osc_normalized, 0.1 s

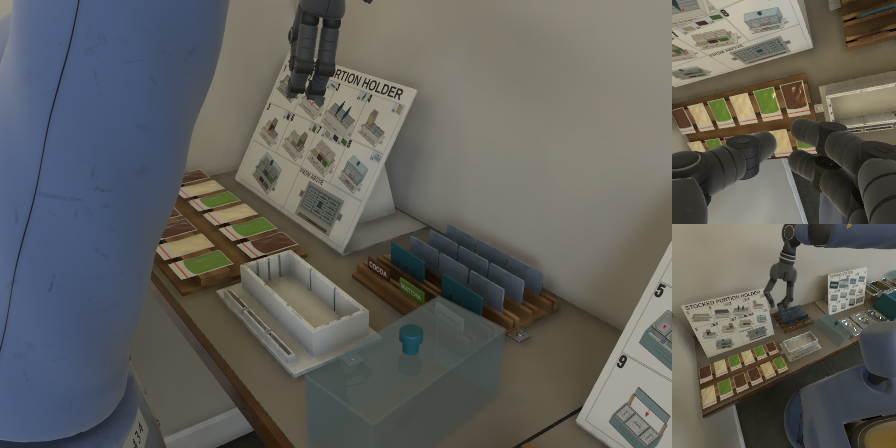R 422 319 297, -18 21 -96, -1 -98 -21, 11, tips 0 -18 176, 15 15 177, -15 15 177. Base. Camera 234 -607 518, 23 87 -44, 97 -25 -1

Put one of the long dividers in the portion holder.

[0.054, -0.081, -0.055, -0.035, 0.002, -0.175, 0.98, 0.000, -0.060, 0.027, 0.000, 0.047, 0.021, 0.000, 0.047, 0.021, 0.000, 0.000, 0.000]
